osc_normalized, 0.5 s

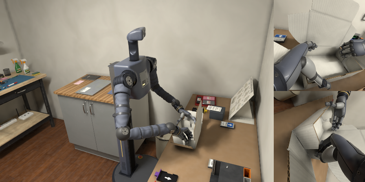R 478 -110 855, 60 7 -79, -11 99 0, 0, tips 18 40 124, 23 53 125, 5 52 124, -10 36 114, -27 49 109. L 424 61 878, 16 -80 -58, -98 -6 -19, 96, tips 16 25 115, 21 -117 117, 4 -118 118, -12 -119 114, -26 -118 91. Base. Camera 730 -1289 1789, -43 81 -41, 89 44 -7

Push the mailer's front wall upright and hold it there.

[0.020, 0.011, 0.075, 0.019, -0.047, -0.001, 1.00, 0.000, 0.000, 0.000, 0.000, 0.000, 0.000, 0.000, 0.000, 0.000, 0.000, 0.000, 0.000, 0.000, 0.000, 0.000, 0.000, 0.001, 0.001, 0.000, 0.000, 0.000, -1.00, -0.004, -0.006, 0.004, 0.000, 0.000, 0.000, 0.000, 0.000, 0.000, 0.000, 0.000, 0.000, -0.012, 0.014, 0.009, 0.000, 0.000, 0.000]
